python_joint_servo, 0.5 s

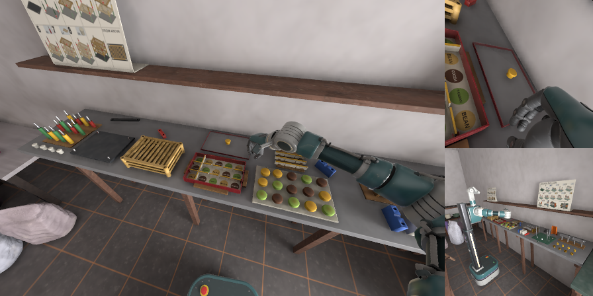R joints 75 47 -83 105 60 -52 31, 578 -62 60, 5 4 -100, 83 56 6, 13, tips 15 33 125, 24 60 126, 7 61 125, -10 41 66, -21 39 59. Torso joints 640. Base. Head 9 46. Camera 133 8 542, 69 11 -72, 15 -99 0
arm.servo_j([1.317, 0.812, -1.455, 1.834, 1.039, -0.914, 0.542])
arm.gripper.move(0.013)
arm.move_thumb(0.015, 0.033, 0.125)
arm.move_index(0.024, 0.060, 0.126)
arm.move_middle(0.007, 0.061, 0.125)
arm.move_ring(-0.010, 0.041, 0.066)
arm.move_little(-0.021, 0.039, 0.059)
torso.move(0.640)
base.move(0.000, 0.000, 0.000)
head.move(0.149, 0.798)

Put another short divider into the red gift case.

arm.servo_j([1.305, 0.918, -1.426, 1.799, 0.915, -1.003, 0.790])
arm.move_index(0.024, 0.060, 0.125)
arm.move_middle(0.007, 0.060, 0.125)
